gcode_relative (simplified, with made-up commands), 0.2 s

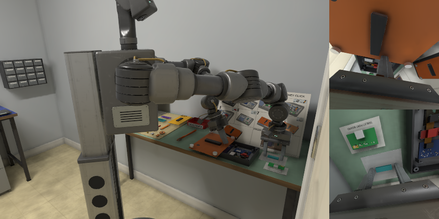R 650 -72 815, 0 0 -100, -71 70 0, 56. L 475 48 844, 30 -32 -90, 73 68 0, 0. Base. Camera 83 -805 1299, 11 95 -30, 99 -13 -4

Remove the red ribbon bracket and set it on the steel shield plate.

T1 G91 G1 X0.4 Y-0.2 Z6.6
T2 G91 G1 X0.0 Y0.0 Z0.0 A0.0 B0.0 C0.0 S0.1
